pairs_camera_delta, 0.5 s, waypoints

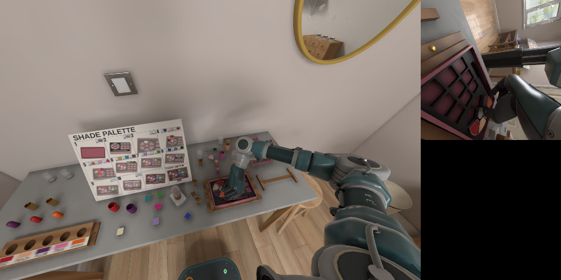R 63 228 599, -59 64 48, 23 71 -67, 11, tips 15 28 124, 15 65 126, 7 44 70, -10 41 62, -21 39 57. Base. Camera 628, 0 -69 -72

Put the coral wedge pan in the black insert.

position x=+0 y=+0 z=+0 grip=+4 thumb thumb_x=+0 thumb_y=-4 thumb_z=+0 index index_x=+0 index_y=+4 index_z=+0 middle middle_x=+0 middle_y=+0 middle_z=+0 ring ring_x=+0 ring_y=-1 ring_z=+1 little little_x=+0 little_y=+0 little_z=+0 | base forward=+0 left=+0 turn_left=+0.0
